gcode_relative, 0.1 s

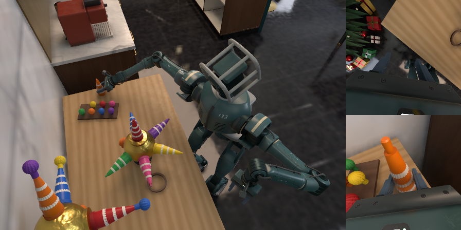R 342 -825 50, 64 -56 -53, -66 -75 1, 46. L 335 337 269, 25 0 -97, 0 -100 0, 66. Base. Camera 764 387 1334, -40 -43 -81, -72 70 -1

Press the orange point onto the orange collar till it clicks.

T1 G91 G1 X0.1 Y0.5 Z8.0 A0.0 B0.0 C0.0 S43.2
